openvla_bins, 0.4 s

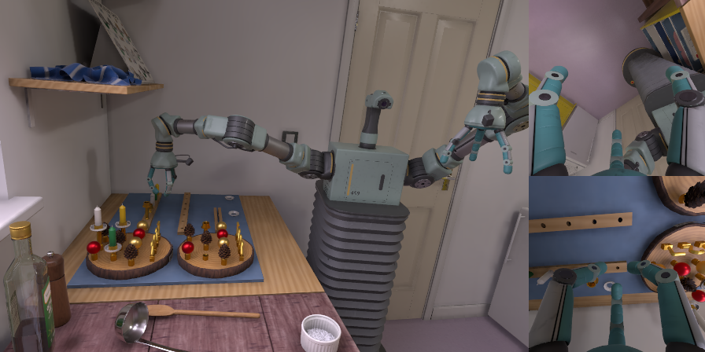R -369 53 1186, -9 96 25, -40 19 -90, 34, tips 0 -25 147, 22 13 147, -22 12 147. L 572 -41 880, -8 96 27, -100 -8 -1, 142, tips 0 82 147, 71 -41 147, -71 -41 147. Base. Camera 568, 8 -96 -27

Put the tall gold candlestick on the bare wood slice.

79 131 162 130 128 130 62 128 128 128 128 128 128 128 128 128 128 128 128 128 128 128 255 128 128 128 128 128 128 128 128 128 128 128 128
